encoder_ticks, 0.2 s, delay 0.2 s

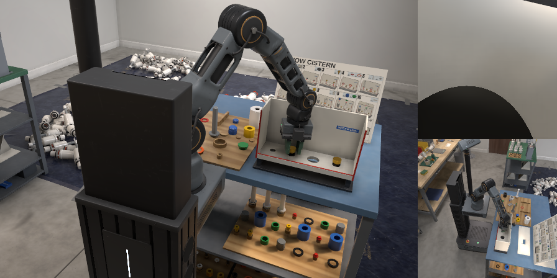R joints 41 28 112 0 40 -60, 377 -278 84, 0 0 -100, 32 -95 0, 27. Torso joints 483. Base. Camera -730 -365 701, 83 29 -48, 35 -94 3
2518,2363,3326,2047,2501,1366,27,483,0,0,2048

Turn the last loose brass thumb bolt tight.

2505,2355,3342,2041,2490,1936,22,483,0,0,2048
